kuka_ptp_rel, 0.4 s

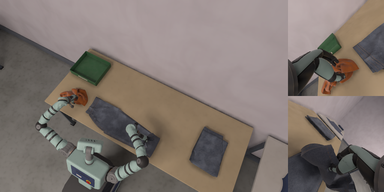R joints 160 68 -125 111 -141 149 -99, 500 -302 994, 0 -21 -98, -1 -98 21, 2, tips 13 26 105, 18 41 105, 2 41 107. L joints 2 103 47 104 120 -99 63, 509 446 1001, 0 0 -100, -99 -17 0, 36, tips 13 -15 105, 17 -64 105, 3 -64 105. Torso joints 92. Base. Camera 100 -472 2741, 39 20 -90, 48 -88 2

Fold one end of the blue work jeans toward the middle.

R: PTP_REL {A1 -0.08, A2 0.71, A3 -0.14, A4 0.25, A5 -0.20, A6 -0.33, A7 0.01}
R: GRIP(0.0)
L: PTP_REL {A1 0.01, A2 0.49, A3 0.07, A4 0.32, A5 0.13, A6 -0.08, A7 0.61}
L: GRIP(35.6)
SET_base({forward 0.0, left 94.5, turn_left 0.10})
